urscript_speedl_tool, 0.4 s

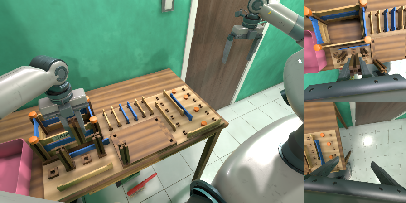R 436 448 806, 0 100 0, 98 0 19, 128. L -265 513 392, 0 100 0, 89 0 45, 30. Camera 713, 1 68 73, 100 -1 0

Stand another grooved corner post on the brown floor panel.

speedl(in_tool([0.000, 0.001, 0.000, 0.00, 0.00, 0.00]), a=5) # right
rq_move(0) # right
speedl(in_tool([0.034, 0.204, -0.027, 0.00, 0.00, 0.00]), a=5) # left
rq_move(216) # left
